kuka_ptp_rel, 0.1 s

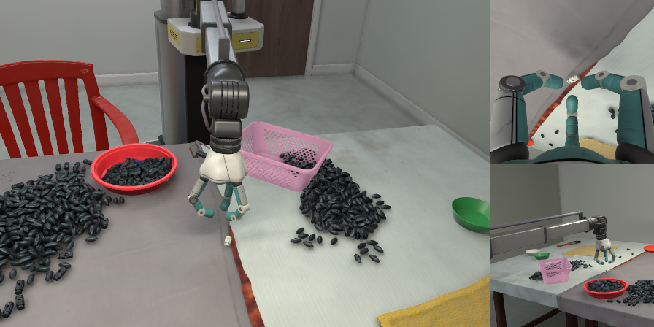R joints 18 269 271 -3 -81 -99, 1012 -329 57, 13 -9 -99, 15 99 -7, 29, tips 0 -23 133, 19 11 132, -19 11 132. Torso joints 540. Camera 1637 -589 613, -76 38 -53, 42 91 5

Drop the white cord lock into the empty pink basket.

PTP_REL {A1 -0.40, A2 2.9, A3 2.8, A4 -0.48, A5 -0.15, A6 -0.77}
GRIP(28.6)
